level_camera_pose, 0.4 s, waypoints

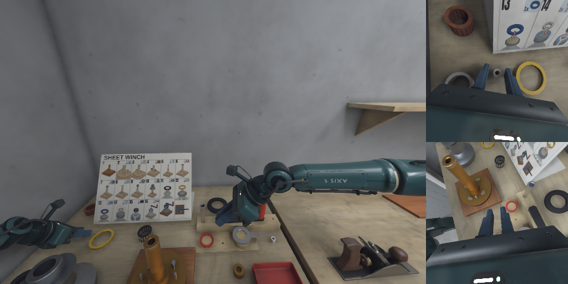R 23 354 323, -65 75 10, 15 0 99, 16. L -514 522 412, 20 76 62, 96 -2 -29, 34. Base. Head -18 19. Camera 543, 0 33 94, 100 0 0
R506589331435575510515500599016 L372631353520576562596498471034 B500500500 E500500

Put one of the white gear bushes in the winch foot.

L371631353520576562596498471002
